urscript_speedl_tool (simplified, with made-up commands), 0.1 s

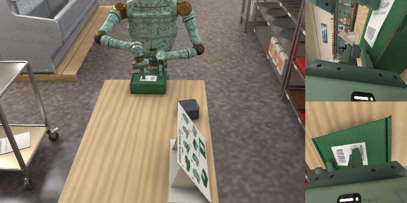R -106 1081 1803, 18 96 -21, -98 20 8, 0. L 11 1065 1825, -8 10 -99, 1 99 10, 30. Base. Camera 1176, -2 58 81, 100 4 0

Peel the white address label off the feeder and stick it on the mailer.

right: speedl(in_tool([0.005, -0.135, -0.006, 0.00, 0.00, 0.00]), a=5)
right: rq_move(255)
left: speedl(in_tool([-0.035, -0.036, -0.004, 0.00, 0.00, 0.00]), a=5)
left: rq_move(179)
set_base([0.000, 0.000, 0.00])
